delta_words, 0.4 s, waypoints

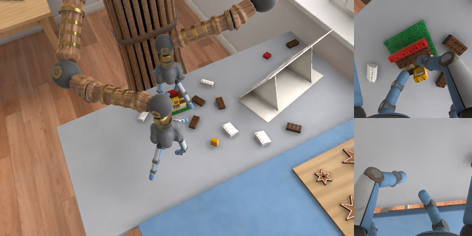R -129 1073 629, 0 100 0, 89 0 -46, 41, tips 0 -31 179, 144 0 159, 0 30 178, -146 0 158. L -128 1093 957, 0 100 0, 78 0 62, 30, tips 0 25 179, 145 0 159, 0 -25 179, -146 0 158. Base. Camera 1197, -8 81 59, 100 9 0

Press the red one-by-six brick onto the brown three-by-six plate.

R right 0i503500498m500500500r500500500 L right 2 down 20 near 6 cw 16i502500498m500500500r500500501 B500500500
